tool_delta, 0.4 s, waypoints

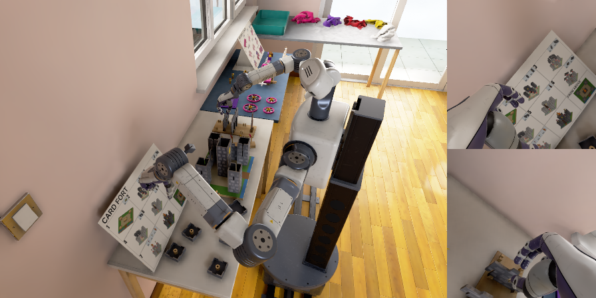R -11 930 1396, 0 100 0, -96 0 27, 17, tips 15 31 125, 24 63 126, 6 63 125, -10 40 66, -21 39 59. L -235 763 671, 0 100 0, 83 0 -56, 74, tips 15 -3 124, 24 -91 126, 7 -91 125, -10 -40 66, -21 -39 59. Base. Camera 1060, -1 65 76, 100 2 0

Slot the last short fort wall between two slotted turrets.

R500500522500500501483t500510500i500490500m500491500r500500500l500500500 L500500500500500500499t500500500i500500500m500500500r500500500l500500500 B500500500
